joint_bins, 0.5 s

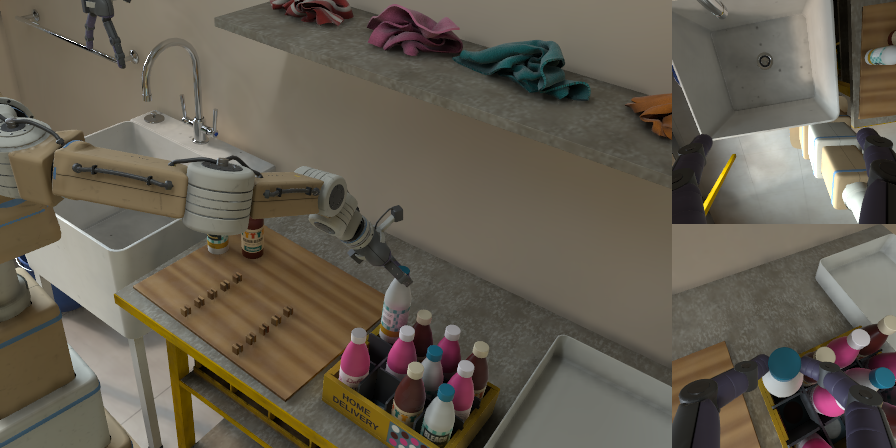R joints 92 63 -113 71 -34 -15 -151, 560 -593 265, 62 -25 -75, -37 -93 0, 22, tips 0 -19 145, 0 19 146. L joints 133 18 -132 74 -77 46 -134, 454 279 454, 0 0 -100, 0 -100 0, 126, tips 0 75 146, 0 -74 147. Torso joints 677. Base. Camera -252 -1133 1051, 61 54 -58, 70 -71 7

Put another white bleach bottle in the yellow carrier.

88 111 124 100 167 134 130 14 128 128 128 128 128 128 128 128 128 128 128 128 128 255 128 128 128 128 128 128 128 128 128 128
